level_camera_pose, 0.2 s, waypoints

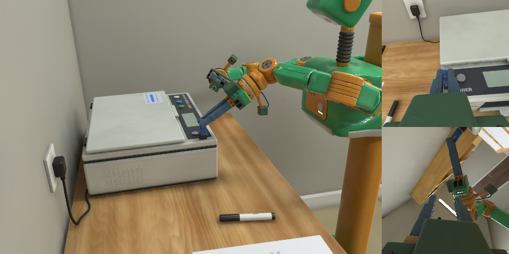R 80 313 1040, -1 -22 -98, 84 53 -13, 36. L 18 386 905, -82 55 -17, -20 1 98, 8. Camera 571, -2 40 91, 100 4 0
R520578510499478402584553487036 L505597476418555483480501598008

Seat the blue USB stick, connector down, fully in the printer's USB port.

L505597476419557483480501598032
